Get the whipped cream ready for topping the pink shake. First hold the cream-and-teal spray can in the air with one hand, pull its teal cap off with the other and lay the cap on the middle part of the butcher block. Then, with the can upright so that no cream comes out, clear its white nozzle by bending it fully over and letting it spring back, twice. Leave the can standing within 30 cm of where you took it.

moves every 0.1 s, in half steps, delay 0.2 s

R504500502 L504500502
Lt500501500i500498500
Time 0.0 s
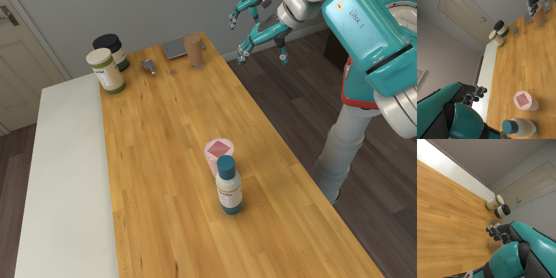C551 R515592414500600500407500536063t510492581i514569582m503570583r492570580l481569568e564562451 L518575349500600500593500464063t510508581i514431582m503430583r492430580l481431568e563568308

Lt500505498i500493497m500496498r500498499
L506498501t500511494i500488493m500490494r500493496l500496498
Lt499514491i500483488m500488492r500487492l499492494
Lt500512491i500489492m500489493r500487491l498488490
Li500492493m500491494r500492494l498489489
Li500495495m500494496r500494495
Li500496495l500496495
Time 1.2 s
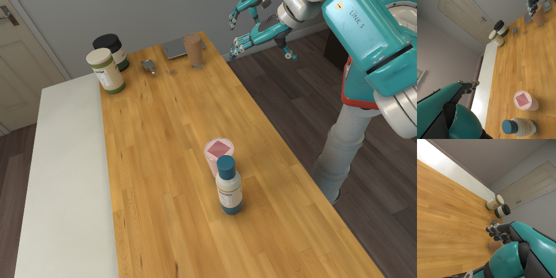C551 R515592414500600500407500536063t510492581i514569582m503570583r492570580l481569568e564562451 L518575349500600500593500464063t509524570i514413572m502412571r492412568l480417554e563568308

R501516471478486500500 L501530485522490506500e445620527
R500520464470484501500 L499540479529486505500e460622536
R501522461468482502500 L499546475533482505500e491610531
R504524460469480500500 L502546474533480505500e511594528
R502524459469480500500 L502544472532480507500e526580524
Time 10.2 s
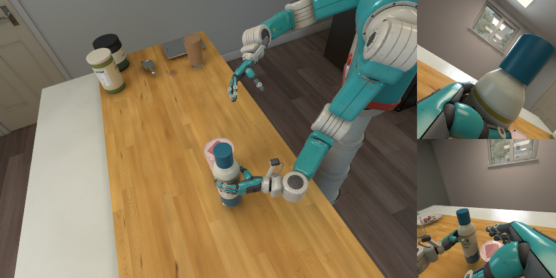C551 R512614371526552419405500470063t510492581i514569582m503570583r492570580l481569568e560601441 L495641331433501574574500567059t509497583i513428578m502428582r491428579l482428565e566633357

hold
hold
Le516506481
Le536510462
Le544506450
L504496500e540500446
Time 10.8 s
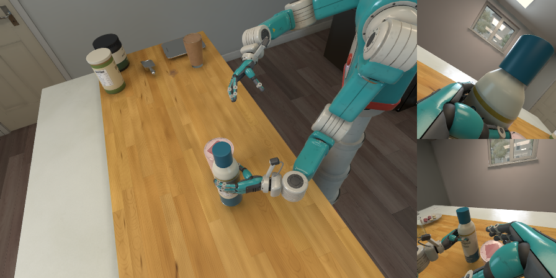C551 R512614371526552419405500470063t510492581i514569582m503570583r492570580l481569568e560601441 L495641331433500574574500567060t509497583i513427578m502428582r491428579l481428565e570635353

Le534494443
Le528490442
Le522486446
Le514484449
Lt504454486i501517503r502514503l499500500e509482453
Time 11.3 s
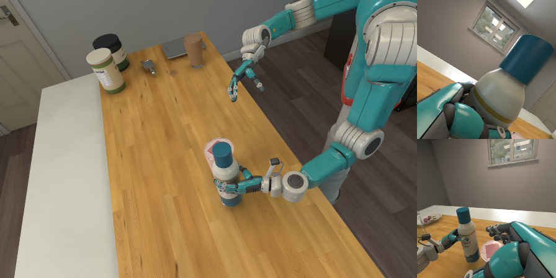C551 R512614371526553419405500470063t510492581i514569582m503570583r492570580l481569568e560601441 L495641331433500574574500567060t509497583i513427578m502428582r491428579l481428565e578634342

Le503480457
Lt503455486i501516503l501503502e500480462
L507498503e501484471
L516498508
R507498499 L531496515
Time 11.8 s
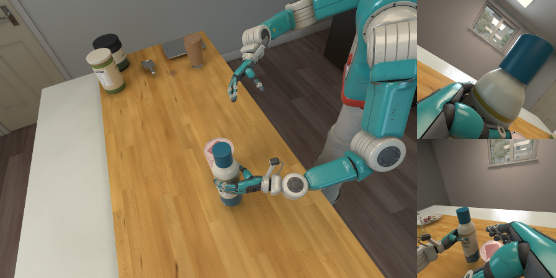C551 R512614371526553419405500470063t510492581i514569582m503570583r492570580l481569568e560601441 L495641331433501574574500567060t509497583i513427578m502428582r491428579l480428565e582629331

R512498488 L551494523502498501500
R520500472 L572496531500496500500
R529502450e491492473 L591496537499494502500r502515503l499502501
R537506433e485480466 L594496539499494502500
R540508426e485478457 L586496538
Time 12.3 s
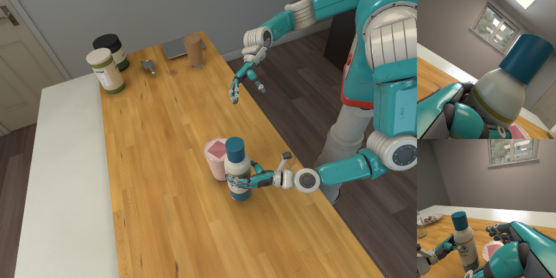C551 R513614368526552419405500470063t510492581i514569582m503570583r492570580l481569568e560601440 L504641335432501573573499568060t509497583i513427578m502428582r491428579l481429565e592629332

R537510429 L569496531500498500500r502512502l500501501
R531514437 L548498521500498500500
R526518446 L527498513
R521522457 L513498506r502515503
R516518468
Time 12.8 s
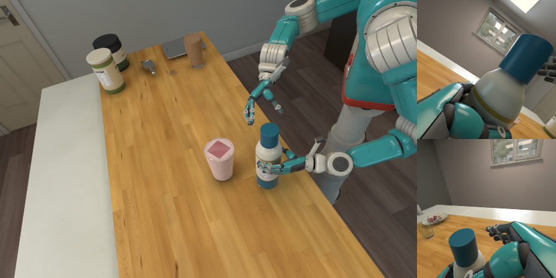C551 R521616350526553419405500470063t510492581i514569582m503570583r492570580l481569568e557598430 L524641343429501570570500571060t509497583i513427578m502428582r491428579l480428565e610626342

R512514479
R511508487 Lm502523500r502513502l499502501
hold
hold
Lr502515503l500501501
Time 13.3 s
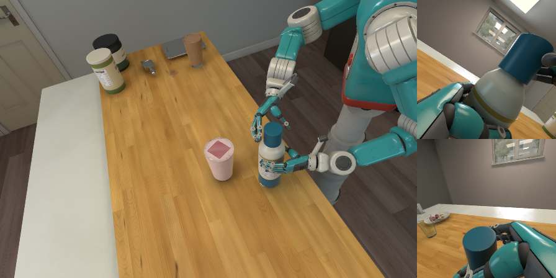C551 R524621342526553419405500470063t510492581i514569582m503570583r492570580l481569568e559601423 L525641343429501570570500571060t509497583i513427578m502428582r491428580l480429566e611626343

hold
hold
Lr501513503
hold
L505498503
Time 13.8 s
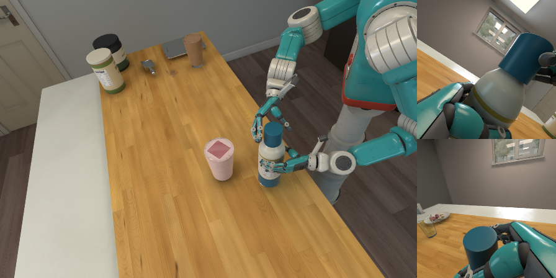C551 R524621341526553419405500470063t510492581i514569582m503570583r492570580l481569568e559601422 L525641343429501570570500571060t509497583i513427578m502428582r491428580l480428565e611626343

Lt503455486r502512502l500502501
hold
hold
Rt500505501i500495501m500495500r500495500l500496502 Lr501515503
hold
Rt500506500i500494500m500495500r500495500
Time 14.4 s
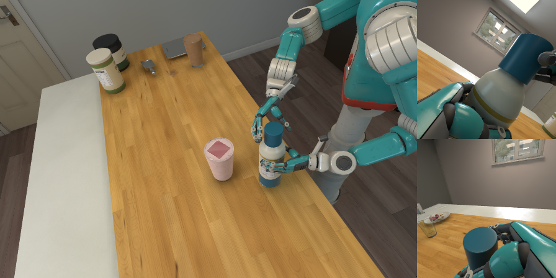C551 R524621342526553419405500470063t510493581i514569582m503570583r492570580l481568568e559601423 L525641343429501570570500571060t509497583i513427578m502428582r491428579l480429565e612626344

Rt500504500i500496500m500495500r500495500
Rt500504500i500496500m500495500r500495500l500495502 Lr502513503
Rt500505500i500496500m500495500r500495500l500488503
Rt500505500i500496500m500495500r500495500
Rt500504500i500496500m500495500r500495500 Lr502512502
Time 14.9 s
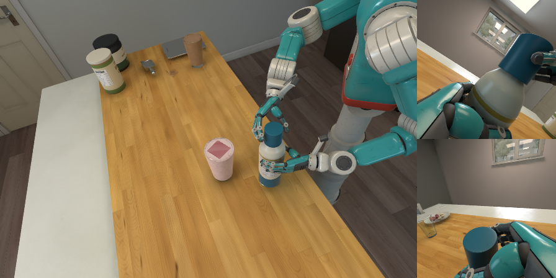C551 R524621341526553419405500470050t510501582i514560583m503561583r492561580l481562571e559601423 L525641343429501571571500571060t509497583i513427578m502428582r491428580l480429566e612626344

Rt500505500i500496500m500495500r500495500l500496500
Ri500496500m500495500r500495500l500497500
Rt500504500i500496500m500501500r500495500l500497500 Lr501515503
Rt501515498i500493499m500496499r500498500l500501500
Rt503534489i500483497m500490498r500496499
Rt506546474i499474492m500485496r500493499
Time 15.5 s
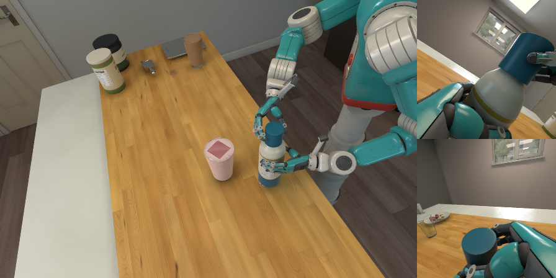C551 R524621341526553419405500470039t510506582i514555583m503556583r492554580l481550572e559601422 L525641343429500571571500571060t509497583i513427578m503428582r491428580l480429566e612626344

Ri499473492m500484496r501492499
Rt506545472i499471490m501481495r501491499l501497500
hold
Rt506545471
Rt506546470m500483495
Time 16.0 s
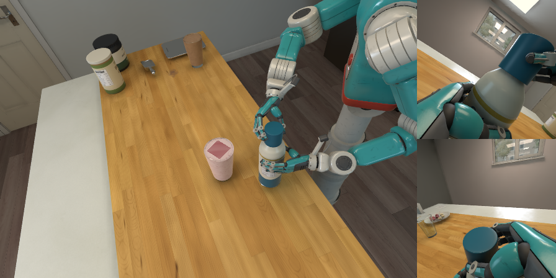C551 R524621342526553419405500470035t510509582i518552583m503555583r492554580l482550572e559601423 L525641343429500571571500571060t509497583i513427578m503428582r491428580l480429565e612626344

R505492503
R505488503 Li501515502r501514503l499501501
R504480502
R504472502
R504464502 L504502502
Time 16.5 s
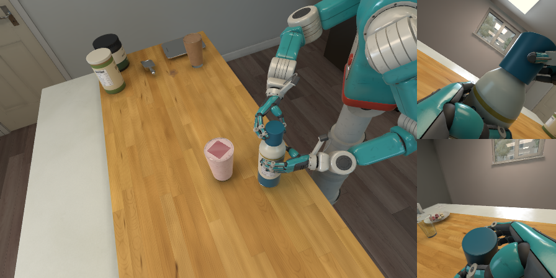C551 R524620342526553419405501470034t509508582i520551583m503554583r492554580l482549572e558601423 L525641343429500570570500571060t510497583i515428578m504428582r493428580l480428565e612626344

R504462502t510547470i492475490 Lr501512502l501502501
R504454502
R505452503e490464502
R506462501e491464500 Lm501524499r501515503l502501500
R504474502t508547470i498475491m501485496r502492499
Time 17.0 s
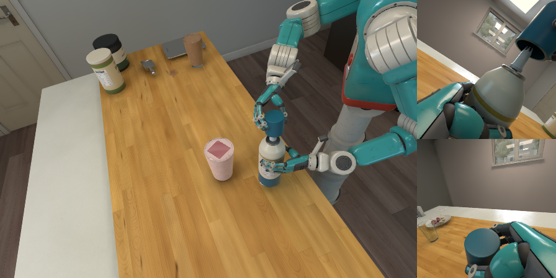C551 R524609341526553419405500470034t511508582i515551583m502553582r491552580l482549572e556594424 L525641343429501570570500571060t510497583i514427578m503428582r492428579l479429566e612626344

hold
Ri497473490
Rt502546471i494472488
hold
Rt499546472i500472490r501494499
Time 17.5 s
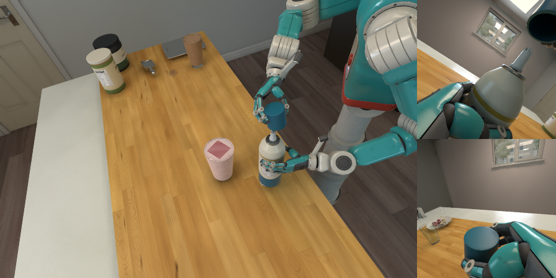C551 R524606341526553419405500470034t518509581i515552583m502552582r492550580l482549572e556591424 L525641343429501571571500571060t510497583i514427578m503428582r491428580l481429565e612626344

R505500512
R503504521501504503500
R500512547503512504500t496544474i504475492
R497518570503518504500t492539482i504480495m502489497r501496499 Lt501455486r502514503l499500501
R494522590504522506500t491537484i504482495m502490497
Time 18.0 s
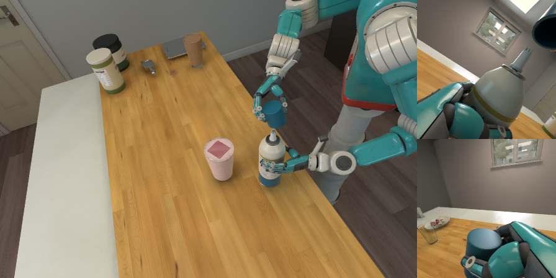C551 R523607344524553419404499472032t519510581i509552582m502552583r492549580l482549572e556591426 L525641343429500571571500571060t510497583i514427578m503428582r491428580l481429565e612626344

R492528603504526506500t494537484i502481495r501495499
R490530608505528507500r501494499 Lr501513503l500503502
R490530608505528507500t504537485i501482496r500494499
R492536603505528507500
R491546596504526506500t508537485r500494499l500499500
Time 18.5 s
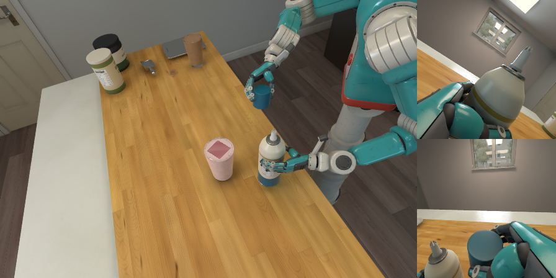C551 R520614369502557418400495493035t504508581i512552582m504554583r493554580l482550572e561599445 L525641344429501571571500571060t510497583i514427578m503428582r492428580l480428566e612626344

R494560581504524506500
R496576567504520506500
R496590554505518504500e556568498
R497600543503516504500e569588472
R499606539503516504500t506537485e574588454
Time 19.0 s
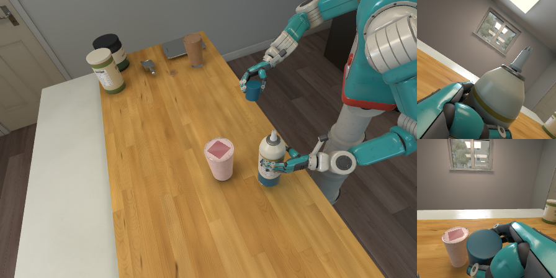C551 R517630391482559422402489514035t507509582i514552583m504554583r493554580l482549572e573610457 L525641343429501571571500571060t510497583i514427578m503428582r491428580l480428566e611626344

R499608539505518504500e564570447
R499608539505518504500e547548449
R499608539503516504500e527530453
R500600536503514504500e509516460
R501588530501512503500t505537485i499481495r499494499 Li500515503r502512502l501502501
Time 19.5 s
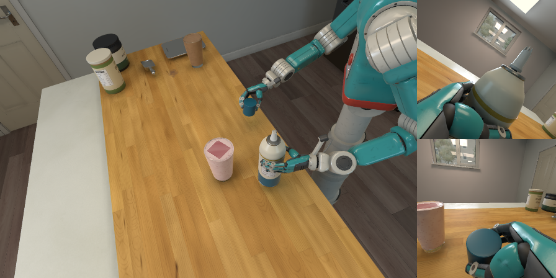C551 R515657401469561427405485529035t509509582i514552583m504554583r493554580l482549572e589629447 L525641343429500570570500571060t510497583i514427578m503428582r491428580l480428566e611626344

R501570521501508503500
R502554514
R501538507500502500500e469490481 Lt502456487r501515503l501500500
R503528504e472488484
R503518504502502501500e477490487
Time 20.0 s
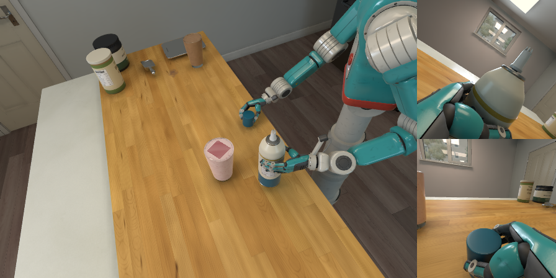C551 R515677407462561430408483535034t513509582i512553583m503554583r492553580l482549572e587630438 L525641343429501570570500571060t510497583i513427578m503428582r492428579l480428565e611626344

R503510504t500536485i501480495r500495500
Lr502514503l500502501
Rt498540480i501477493m500486496r500494499l500499500
Rt499543476i501474491m500484495 Li501515503l499500500
Rt500545472i500472490m500483495r500493499l500498500
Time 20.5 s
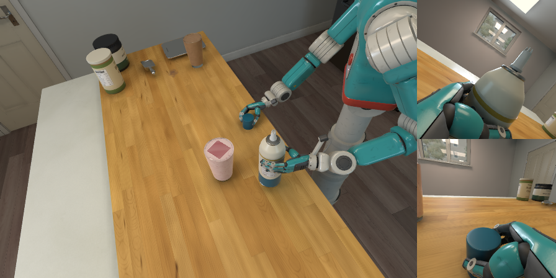C551 R515680407461561431408483536034t515510582i513553583m503554583r492552580l482549572e582628435 L525641343429500570570500571060t510497583i513427578m502428582r491428580l481428565e611626344

hold
Rt499533488i496483496m500490498r500496500
Rt500507499i497497500m500498500r500499500l500501500 Lr502513503l501503502
Rt501499500i498502500m499502500r500502500l500503500
Rt500497500i500504500m499504500r500504500l500505500
